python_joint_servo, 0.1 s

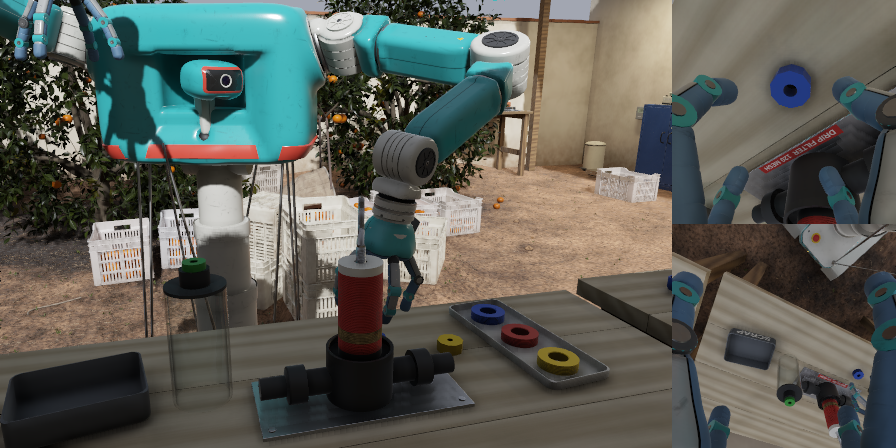R joints 100 49 -60 111 114 -102 -2, 351 -115 427, -1 0 -100, 0 100 0, 126, tips 0 -73 123, 72 0 123, 0 72 123, -72 0 123. L joints 53 71 -77 103 -96 56 151, 421 335 75, 4 -18 -98, -31 93 -19, 85, tips 0 50 123, 48 0 123, 0 -49 123, -48 0 123. Torso joints 492. Base. Camera 1150 318 386, -97 -5 -26, -5 100 0
right.servo_j([1.747, 0.853, -1.040, 1.941, 1.985, -1.775, -0.032])
right.gripper.move(0.126)
right.move_thumb(0.000, -0.073, 0.123)
right.move_index(0.072, 0.000, 0.123)
right.move_middle(0.000, 0.072, 0.123)
right.move_ring(-0.072, 0.000, 0.123)
left.servo_j([0.932, 1.238, -1.341, 1.796, -1.678, 0.977, 2.632])
left.gripper.move(0.085)
left.move_thumb(0.000, 0.050, 0.123)
left.move_index(0.048, 0.000, 0.123)
left.move_middle(0.000, -0.049, 0.123)
left.move_ring(-0.048, 0.000, 0.123)
torso.move(0.492)
base.move(0.000, 0.000, 0.000)

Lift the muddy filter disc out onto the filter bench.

right.servo_j([1.744, 0.854, -1.040, 1.943, 1.985, -1.774, -0.032])
left.servo_j([0.785, 1.340, -1.232, 1.811, -1.502, 0.703, 2.729])
left.gripper.move(0.098)
left.move_thumb(0.000, 0.056, 0.123)
left.move_index(0.055, 0.000, 0.123)
left.move_middle(0.000, -0.056, 0.123)
left.move_ring(-0.055, 0.000, 0.123)
